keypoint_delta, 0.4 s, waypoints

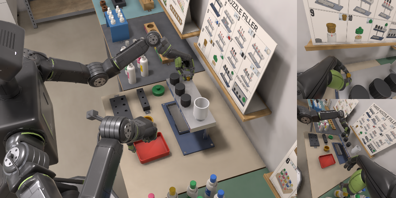R -72 834 577, -1 100 0, 56 1 83, 45, tips 15 17 124, 24 77 125, 7 77 125, -10 40 65, -21 39 59. L 120 967 1000, 20 73 -66, -96 1 -29, 2, tips 15 -35 124, 16 -60 125, 7 -45 63, -10 -42 56, -22 -42 51. Base. Camera 1151, -4 74 67, 100 5 0

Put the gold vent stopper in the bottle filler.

R500500500498500496503500504t500500500i500500500m500501500r500500500l500500500 L500500500495500498504500501t500503500i500496500m500500500r500500500l500500500 B500500500
